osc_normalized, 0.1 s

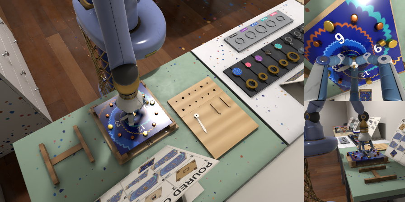R 407 -167 49, 0 0 -100, 86 50 0, 11, tips 0 -13 130, 12 4 130, -12 7 130. Base. Camera 721 -294 715, -41 29 -86, 55 83 1

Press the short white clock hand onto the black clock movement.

[0.000, 0.000, 0.005, 0.000, 0.000, 0.000, 0.82, 0.000, -0.008, 0.004, 0.001, 0.007, 0.005, -0.008, 0.001, 0.002, 0.000, 0.000, 0.000]
